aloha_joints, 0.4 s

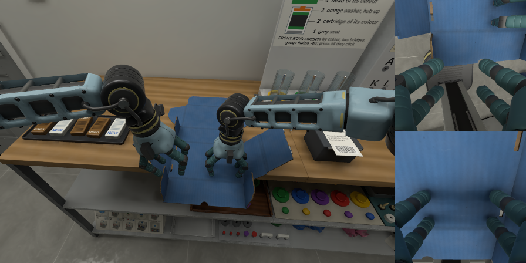R joints 103 19 -117 88 -73 69 -27, 478 -56 857, -4 0 -100, 0 -100 0, 64, tips 18 -40 130, 19 40 130, -19 41 131, -19 -40 131. L joints 105 49 -97 120 -76 75 -20, 400 92 969, 3 -25 -97, -1 -97 25, 38, tips 18 28 131, 19 -26 131, -19 -28 131, -19 28 131. Torso joints 645. Base. Camera 134 8 1349, 72 5 -70, 7 -100 0
[1.838, 0.848, -1.693, 2.099, -1.328, 1.305, -0.349, 0.34, 0.018, 0.028, 0.131, 0.019, -0.026, 0.131, -0.019, -0.028, 0.131, -0.019, 0.028, 0.131, 1.805, 0.327, -2.043, 1.535, -1.278, 1.210, -0.478, 0.58, 0.018, -0.040, 0.130, 0.019, 0.040, 0.130, -0.019, 0.041, 0.131, -0.019, -0.040, 0.131, 0.645, 0.000, 0.000, 0.000]

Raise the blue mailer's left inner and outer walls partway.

[1.810, 0.542, -1.934, 2.423, -1.920, 1.350, 0.347, 0.36, 0.018, 0.028, 0.131, 0.019, -0.028, 0.131, -0.019, -0.028, 0.131, -0.019, 0.029, 0.131, 1.867, 0.273, -2.057, 1.528, -1.414, 1.135, -0.366, 0.60, 0.018, -0.041, 0.131, 0.019, 0.042, 0.131, -0.019, 0.042, 0.131, -0.019, -0.042, 0.131, 0.645, 0.000, 0.000, 0.000]
